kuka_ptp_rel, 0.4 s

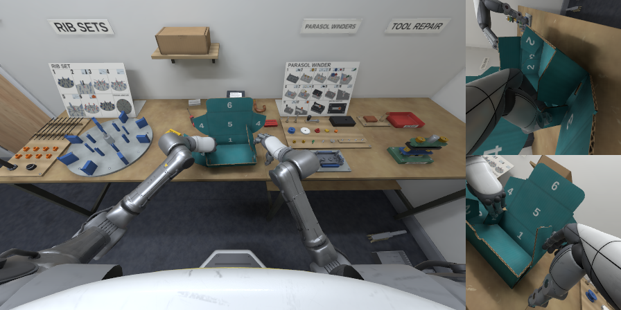R joints 4 11 -22 129 7 -67 8, 563 -125 88, 38 17 -91, 83 36 41, 89, tips 10 -2 134, 23 103 135, 6 104 135, -11 104 131. L joints 19 29 -32 115 34 -56 -55, 637 114 48, 70 2 -71, -3 100 0, 0, tips 17 -40 134, 18 -53 135, 7 -48 68, -11 -47 60. Torso joints 695. Base. Head 0 52. Camera 128 0 622, 62 0 -78, 0 -100 0

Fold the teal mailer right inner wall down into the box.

R: PTP_REL {A1 2.41, A2 -4.10, A3 -9.97, A4 -5.00, A5 -23.22, A6 -7.12, A7 20.01}
R: GRIP(89.8)
R: SET_index({index_x 1.3, index_y 0.2, index_z -0.2})
